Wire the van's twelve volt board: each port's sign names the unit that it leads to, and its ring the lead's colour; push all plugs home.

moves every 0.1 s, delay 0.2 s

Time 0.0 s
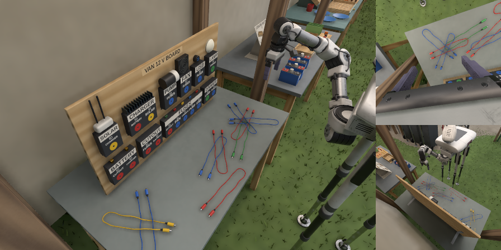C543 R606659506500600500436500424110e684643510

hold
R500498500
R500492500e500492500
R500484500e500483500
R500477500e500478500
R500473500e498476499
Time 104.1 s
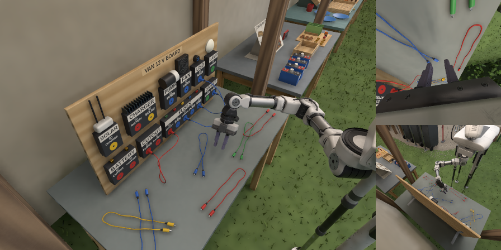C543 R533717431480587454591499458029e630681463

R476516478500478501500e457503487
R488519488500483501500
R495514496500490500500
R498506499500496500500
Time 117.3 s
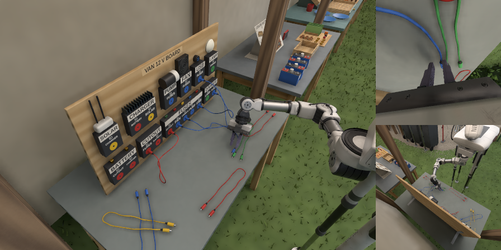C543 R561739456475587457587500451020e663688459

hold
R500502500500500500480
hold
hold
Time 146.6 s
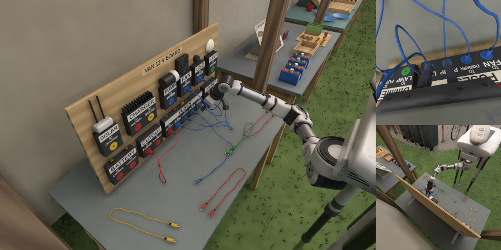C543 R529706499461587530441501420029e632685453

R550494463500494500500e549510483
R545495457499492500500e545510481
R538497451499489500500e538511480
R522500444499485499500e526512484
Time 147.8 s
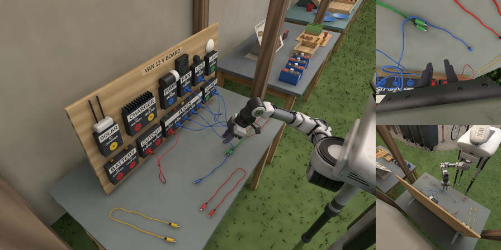C543 R539709434451587500502501400029e648698445

R460518454500480500500e456503510
R460521457500481501500e455505506
R464523461499481501500
R474524473499482500500
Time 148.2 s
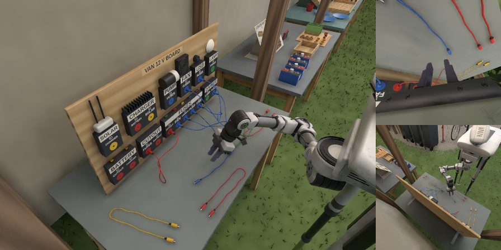C543 R522717415453587485532501405029e629700449

R485523485500485500500
R494516493500491501500
R498507497500496501500
R499502500
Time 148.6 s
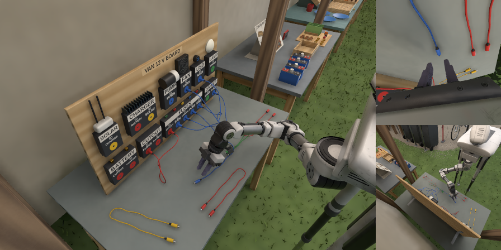C543 R514726406457587475552500414029e620704448

hold
hold
hold
hold
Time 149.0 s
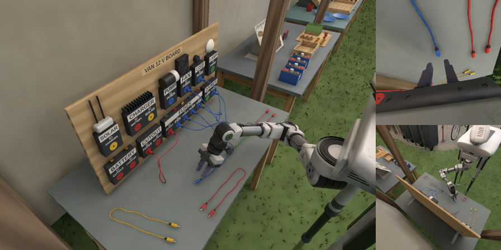C543 R514727406457587474553501415029e620704448

hold
hold
hold
hold
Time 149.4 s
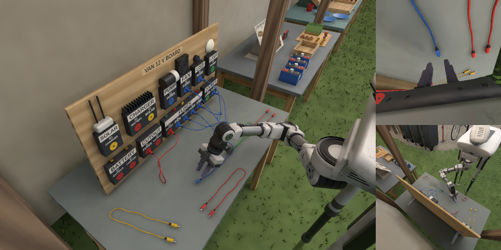C543 R514727406457587474552501415029e620704448

hold
hold
hold
R497511497
R493521495499500499500
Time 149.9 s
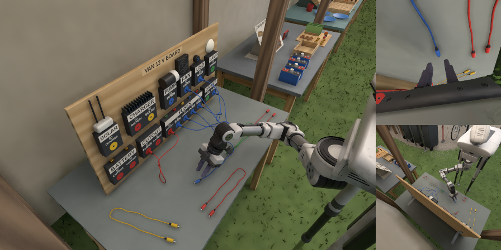C543 R514727406457587474552501415029e620704448

R493524495
R495522497
R497518497e501506497
R498514498500500500471
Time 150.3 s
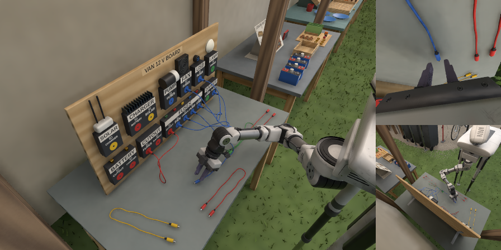C543 R512735405458587473552499415029e619709446

R499508499
R499503500
hold
hold
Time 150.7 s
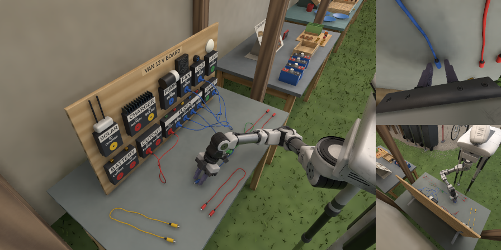C543 R511740404458587474552499415029e619710445

hold
R500498500
R500485501500502500500
R500472502500505501500
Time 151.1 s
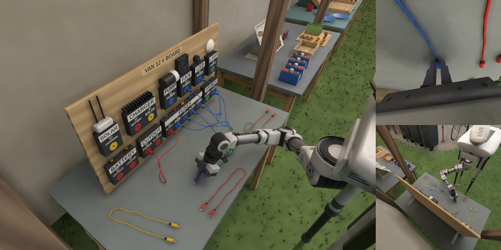C543 R511740404458587474552499415012e619710445

R498465507500514501500
R497464514500523500500
R496463523500528500500e494479509
R496462530501530500500
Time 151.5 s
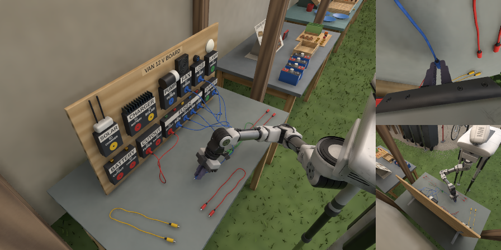C543 R510728406454587480539500408012e617705448

R496456537501529500500
R495450541500527500500
R495447543500524500500e490463509
R496447543500522500500e491460508
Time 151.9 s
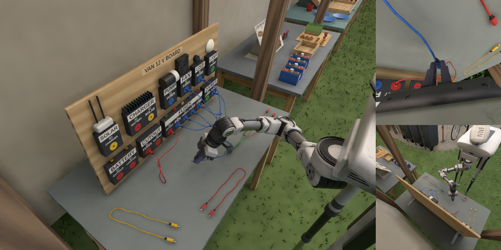C543 R509710420451587501498500400012e613693452

R496446543500521500500e490460506
R495447543500520500500e490460504
R491451544501520500500
R487458544501519500500
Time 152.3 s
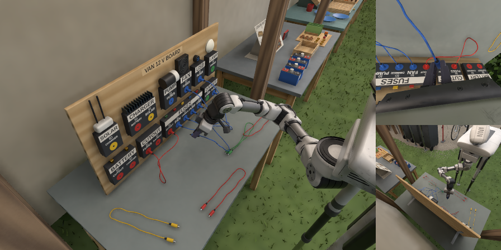C543 R507687439454587516465499406012e609676455

R481475538501516501500
R477491529501511501500
R482500517501506500500
R491501508
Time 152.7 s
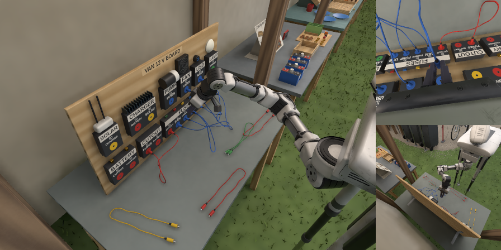C543 R501672456459587528443499418012e601665454

R497500503500501500500
hold
hold
hold
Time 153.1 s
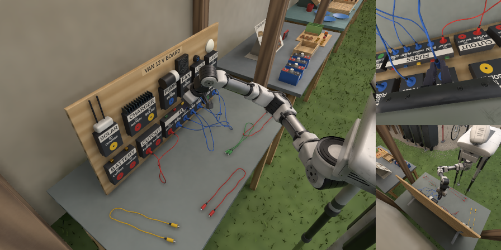C543 R498672460461587530439500420012e599664453

hold
hold
hold
R493500505e497496499
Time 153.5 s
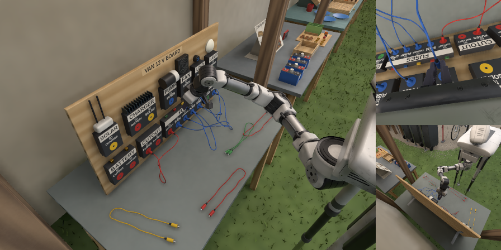C543 R498672460461587530440500420012e599665453

R485499510e490493497
R482499512
R483499512
R486500509501500501500
